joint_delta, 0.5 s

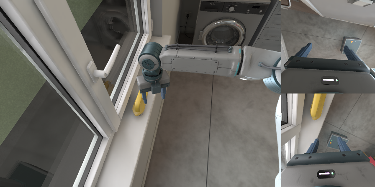R joints -11 124 81 131 -86 57, 486 -620 1193, -2 11 -99, -91 -42 -3, 64. L joints -25 134 51 -41 93 153, 527 709 1287, 0 0 -100, 0 -100 0, 110. Torso joints 711. Camera 416 -251 1788, 18 -53 -83, -98 -18 -10

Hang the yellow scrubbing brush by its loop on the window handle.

R271553281650556558500 L501500501500500500500
